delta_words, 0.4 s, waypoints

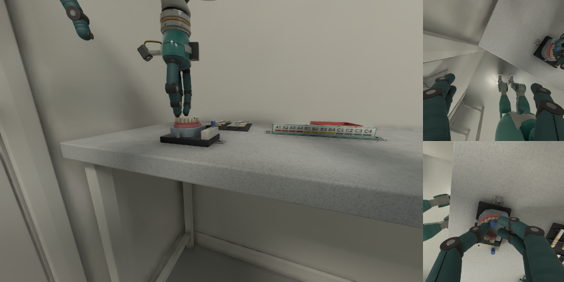R -74 7 332, -1 100 0, 5 0 100, 13, tips 0 -15 145, 12 15 147, -12 14 146. L -267 -113 239, 0 100 0, 99 0 10, 126, tips 0 75 145, 12 -74 147, -12 -74 147. Base. Camera 80, 0 24 97, 100 0 0

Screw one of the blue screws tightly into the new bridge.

R left 2 down 1 away 4 ccw 54 close 1t500500500i500500500m500500500 L right 0 B500500500
